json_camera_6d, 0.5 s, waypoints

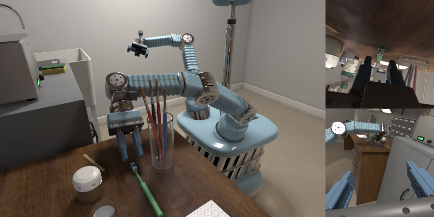R -145 -324 1231, 3 49 -87, -94 -27 -18, 94. L -81 123 569, 29 85 -44, 92 -13 36, 30. Camera 391, -5 -90 -43
{"right": {"position": [-0.145, -0.324, 1.231], "rotation": [0.327, -0.827, -0.457, -0.945, -0.273, -0.182], "gripper": 0.094}, "left": {"position": [-0.081, 0.123, 0.569], "rotation": [-0.254, 0.505, 0.825, 0.924, -0.125, 0.361], "gripper": 0.030}}

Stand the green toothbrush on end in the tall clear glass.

{"right": {"position": [-0.144, -0.325, 1.231], "rotation": [0.328, -0.827, -0.457, -0.944, -0.274, -0.182], "gripper": 0.094}, "left": {"position": [-0.076, 0.144, 0.567], "rotation": [-0.255, 0.500, 0.828, 0.927, -0.117, 0.356], "gripper": 0.030}}
